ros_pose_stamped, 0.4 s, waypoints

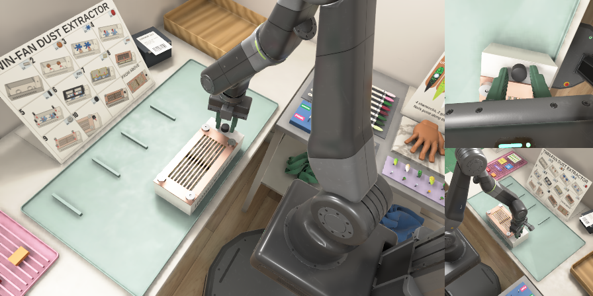R 418 -159 90, -1 0 -100, -96 -28 1, 33. Base. Camera 205 380 790, 21 -54 -82, -85 -51 12
pose: {position: {x: 0.4179, y: -0.1585, z: 0.0904}, orientation: {x: 0.801, y: -0.599, z: -0.003, w: 0.001}}
gripper: {position: 0.0327}
base: {forward: 0.0000, left: 0.0000, turn_left: 0.000}

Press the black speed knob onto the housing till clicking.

pose: {position: {x: 0.4171, y: -0.1581, z: 0.0975}, orientation: {x: 0.801, y: -0.599, z: -0.004, w: 0.001}}
gripper: {position: 0.0397}
